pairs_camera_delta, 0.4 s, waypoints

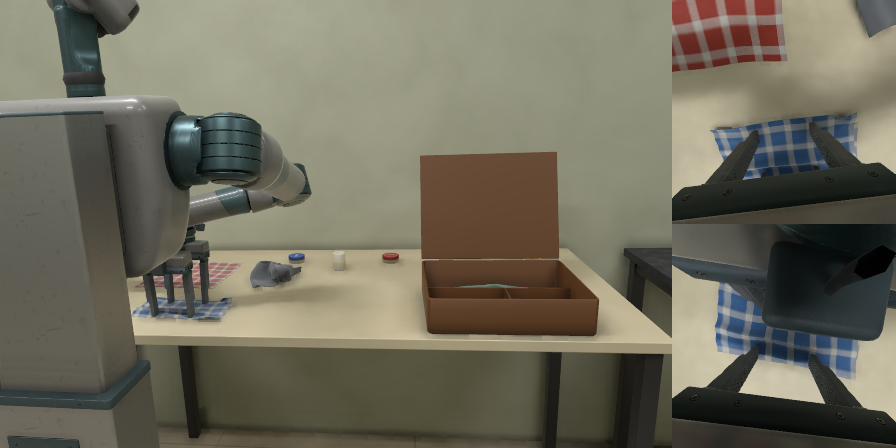R -435 234 1365, 5 95 30, 99 0 -16, 92. L -420 213 1455, 3 99 16, 99 0 -16, 92. Base. Camera 535, -4 -97 -23

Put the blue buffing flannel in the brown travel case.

R: position x=+0 y=+4 z=+2 rotation rx=+0.0 ry=+0.0 rz=-0.1 | L: position x=+0 y=+4 z=+1 rotation rx=-0.2 ry=+0.1 rz=-0.2 | base forward=+0 left=+0 turn_left=+0.0
